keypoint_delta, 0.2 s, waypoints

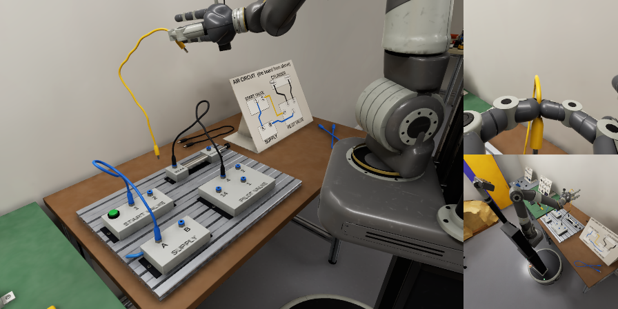R -161 128 882, -97 18 18, 18 0 98, 0, tips 0 -13 159, 30 94 176, 0 8 161, -30 94 177. Base. Camera 590, 0 50 87, 100 1 0

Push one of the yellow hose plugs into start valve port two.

R478531467497485504498485504t500516490m500475482
